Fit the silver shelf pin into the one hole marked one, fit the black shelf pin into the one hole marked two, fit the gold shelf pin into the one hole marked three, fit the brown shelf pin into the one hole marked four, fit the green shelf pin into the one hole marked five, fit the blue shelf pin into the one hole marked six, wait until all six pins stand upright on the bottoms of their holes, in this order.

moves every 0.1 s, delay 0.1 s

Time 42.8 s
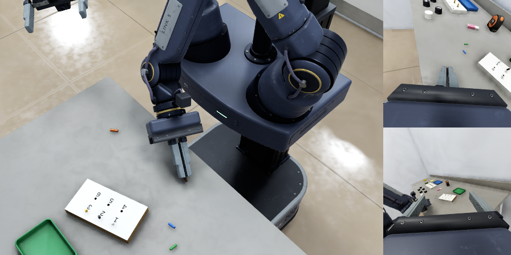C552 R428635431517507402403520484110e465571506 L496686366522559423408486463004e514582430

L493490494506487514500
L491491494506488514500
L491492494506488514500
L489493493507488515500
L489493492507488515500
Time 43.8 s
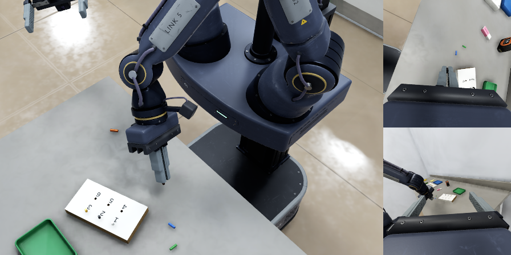C552 R428635431517507402403520484110e465571506 L485678358514585448448462424004e526571410

L487496491506488514500
L487496492506488515500
L487497492506488515500
L487498492506488515500
L488499492507488514500
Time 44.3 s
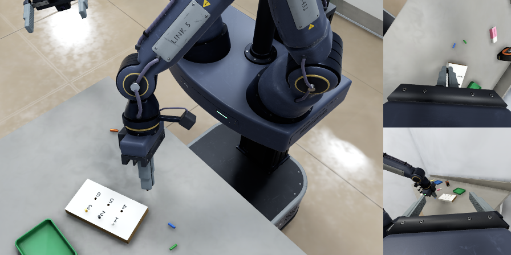C552 R428635431517507402403520484110e465571506 L477676354501592460477461411004e530570402

L489500492507488514500
L489501492506488514500
L490501493506488514500
L491502494506488514500
L492503494506488514500
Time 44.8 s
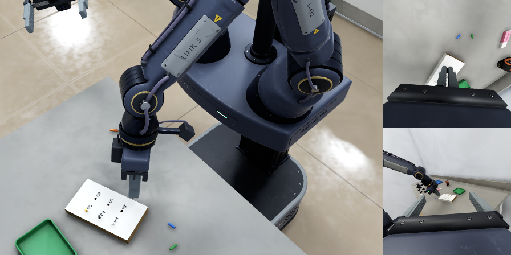C552 R428635431517507402403520484110e465571506 L471677350485594470506470405004e532570396

L493504495506488515500
L494504496507488515500
L496505496507488514500
L497507497506488514500
L498507498506488514500
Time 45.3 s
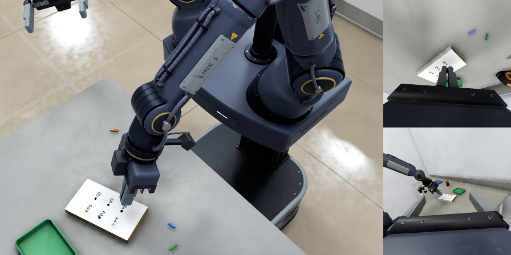C552 R428635431517507402403520484110e465571506 L467679347467591476533487406004e535570389

L500505500505491511500
L501503500503494507500
L501502500501497504500
hold
hold
